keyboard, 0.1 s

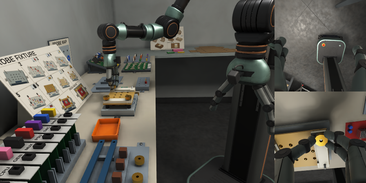R -126 267 824, 0 100 0, 16 0 99, 15, tips 0 -17 144, 12 15 145, -12 16 146. L 249 234 425, 0 100 0, -61 0 79, 126, tips 0 75 145, 12 -74 147, -12 -74 147. Base. Camera 348, -2 35 94, 100 5 0

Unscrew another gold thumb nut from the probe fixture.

R> q12 x15
